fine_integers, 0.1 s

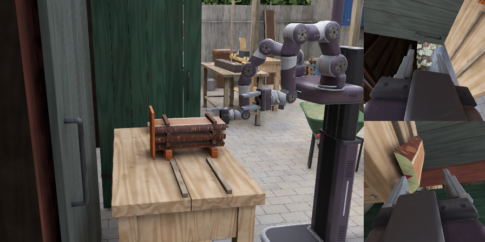R 516 -323 71, 100 -3 -6, 6 -1 100, 80. L 510 266 293, 98 17 -6, -6 -2 -100, 46. Base. Camera 1051 1738 630, -17 -95 -26, -98 18 0
51574,-32326,7127,12694,12253,11642,7975,50997,26581,29282,-13367,11132,-10599,4552,0,0,0

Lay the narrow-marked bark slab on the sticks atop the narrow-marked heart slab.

51827,-32344,6824,12678,12288,11673,7975,50987,26559,29281,-13364,11134,-10596,4552,7,0,0
